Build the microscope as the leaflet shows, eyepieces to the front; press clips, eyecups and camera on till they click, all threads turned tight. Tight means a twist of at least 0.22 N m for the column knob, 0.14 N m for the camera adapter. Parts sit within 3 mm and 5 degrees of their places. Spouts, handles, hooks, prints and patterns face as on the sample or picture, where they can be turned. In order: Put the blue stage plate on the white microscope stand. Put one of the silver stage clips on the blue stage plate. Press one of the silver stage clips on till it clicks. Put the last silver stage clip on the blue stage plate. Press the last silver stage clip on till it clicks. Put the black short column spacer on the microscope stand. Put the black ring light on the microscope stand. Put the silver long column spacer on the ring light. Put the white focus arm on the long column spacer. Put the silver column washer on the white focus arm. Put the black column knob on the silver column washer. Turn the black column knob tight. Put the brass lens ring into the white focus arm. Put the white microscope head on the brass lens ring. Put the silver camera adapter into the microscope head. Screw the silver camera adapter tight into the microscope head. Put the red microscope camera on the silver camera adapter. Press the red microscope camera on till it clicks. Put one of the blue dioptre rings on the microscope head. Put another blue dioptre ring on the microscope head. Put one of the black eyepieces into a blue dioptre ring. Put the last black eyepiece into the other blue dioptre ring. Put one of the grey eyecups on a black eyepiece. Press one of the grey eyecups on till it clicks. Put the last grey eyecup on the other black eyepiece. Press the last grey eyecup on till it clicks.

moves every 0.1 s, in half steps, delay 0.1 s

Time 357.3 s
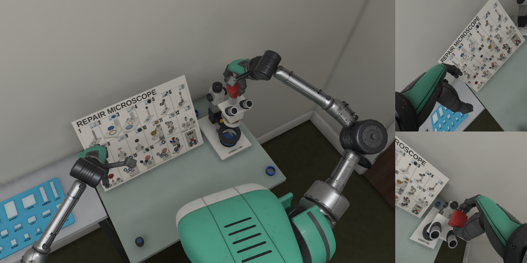C557 R531724438501600502450499586038t515520624i524573626m506573626r490543556l478542551e614706379 L432739370499600501524501403083t515502624i524405625m506404625r490460566l479460559e402721274

hold
R500500500
hold
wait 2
R501502498501498503500
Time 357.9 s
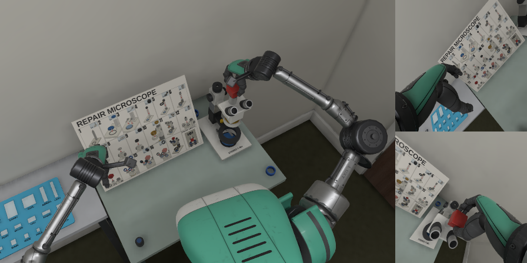C557 R531725439501600502450499586038t515520624i524573626m506573626r490543556l478542551e614706379 L432739370499600501524501403083t515502624i524405625m506404625r490460566l479460559e402721274

R501504498501498504500
hold
hold
hold
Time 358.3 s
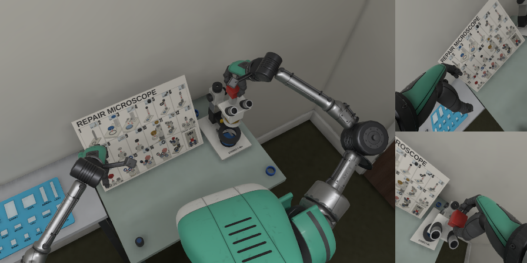C557 R531726438499600502449498586038t515520624i524573626m506573626r490543556l478542551e615707379 L432739370499600501524501403083t515502624i524405625m506404625r490460566l479460559e402721274

Rt500505499i500497499m500497499
Rt501500500i500499500m500499500
Rt500499500i500501500m500501500
Rt500499500i500502500m500502500
Rt500498500i500503500m500503500
